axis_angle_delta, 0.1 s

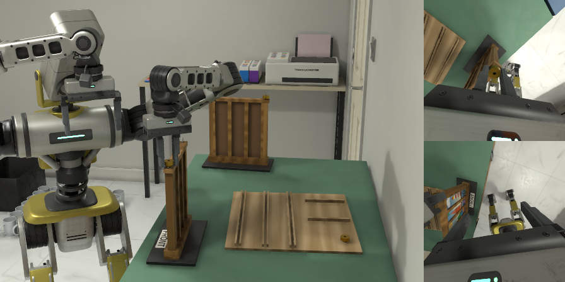R 339 31 375, 0 0 -100, 0 -100 0, 110. L 386 204 281, 0 0 -100, 1 -100 0, 25. Base. Camera 1708 -160 762, -90 33 -30, 34 94 -1

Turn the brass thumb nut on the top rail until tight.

right position: 0.1 0.0 0.0; rotation: -0.14 0.92 -0.37 0.1
left position: 0.2 -0.1 0.0; rotation: 0.00 0.00 -1.00 26.5; gripper: 0.0
base: 0.0 0.0 0.0
